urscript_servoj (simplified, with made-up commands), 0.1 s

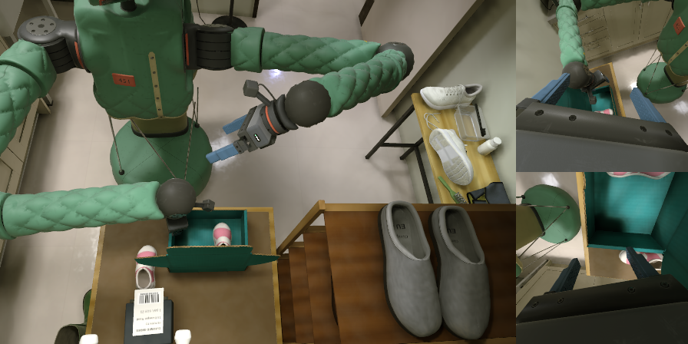R joints 97 20 -87 111 -75 99 -9, 595 88 164, -12 -12 -99, 97 18 -14, 84. L joints 127 70 -91 122 -34 69 -68, 531 217 460, 0 -76 -65, -82 38 -43, 110. Torso joints 458. Base. Camera 910 151 1133, -40 18 -90, 13 98 14
right: servoj([1.7011, 0.3443, -1.5100, 1.9348, -1.3063, 1.7365, -0.1533])
right: rq_move(61)
left: servoj([2.2131, 1.2234, -1.5846, 2.1242, -0.5982, 1.2080, -1.1858])
left: rq_move(0)
set_torso([0.458])
set_base([0.000, 0.000, 0.0000])

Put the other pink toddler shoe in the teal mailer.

right: servoj([1.7698, 0.3391, -1.5807, 1.9391, -1.3522, 1.7277, -0.4147])
left: servoj([2.2144, 1.2216, -1.5840, 2.1229, -0.5977, 1.2086, -1.1842])
set_torso([0.457])
set_base([0.000, 0.000, -0.0001])
